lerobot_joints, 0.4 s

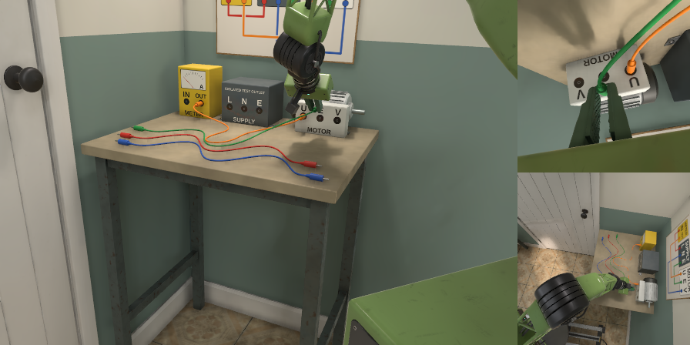R joints 3 45 112 65 -34 -28, 923 -168 85, 51 -54 -67, 73 69 0, 12. Torso joints 653. Base. Camera -90 436 336, 86 -37 -35, -39 -92 3
{"j1.pos": 3.0, "j2.pos": 44.6, "j3.pos": 112.4, "j4.pos": 65.4, "j5.pos": -34.2, "j6.pos": -28.4, "grip.pos": 12, "t1.pos": 653.0, "forward.pos": 0.0, "left.pos": 0.0, "turn_left.pos": 0.0}

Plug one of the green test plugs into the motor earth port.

{"j1.pos": 3.5, "j2.pos": 47.4, "j3.pos": 111.8, "j4.pos": 61.4, "j5.pos": -35.4, "j6.pos": -24.3, "grip.pos": 0, "t1.pos": 653.1, "forward.pos": 0.0, "left.pos": 0.0, "turn_left.pos": 0.0}
